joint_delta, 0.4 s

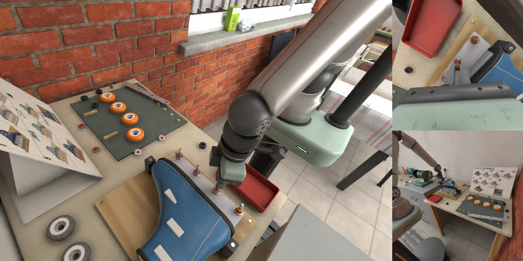R joints -23 29 -26 118 20 37 33, 485 7 102, 0 0 -100, 76 65 0, 11. Torso joints 525. Base. Camera 761 102 526, -59 -43 -69, -69 71 14

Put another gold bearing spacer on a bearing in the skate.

R523500526496480498420489 B500500500
